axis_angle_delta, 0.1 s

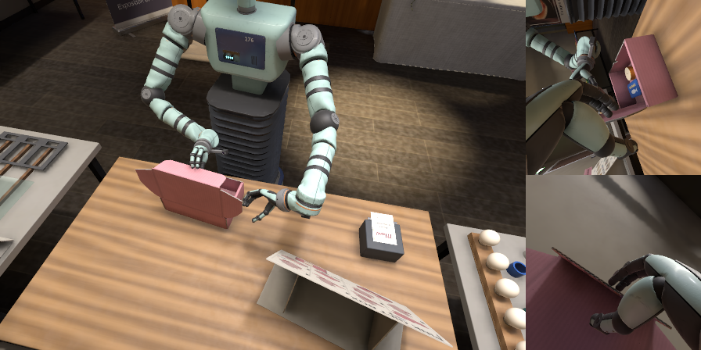R 515 0 975, 93 27 -24, 25 0 97, 46, tips 13 11 104, 17 69 105, 3 70 104. L 598 213 953, 52 -57 -64, 74 68 0, 46, tips 13 -10 105, 18 -69 105, 3 -68 105. Base. Camera 1020 353 1689, -60 -16 -78, -29 96 4

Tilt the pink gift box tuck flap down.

right position: -0.8 -0.2 1.4; rotation: 0.00 1.00 0.00 3.6; thumb: -0.1 0.0 0.0; index: 0.0 -0.1 0.1; middle: 0.2 0.0 0.0
left position: -0.1 0.0 0.1; gripper: 4.6; thumb: 0.0 0.0 0.0; index: 0.0 0.0 0.0; middle: 0.0 0.0 0.0
base: 0.0 0.0 0.0
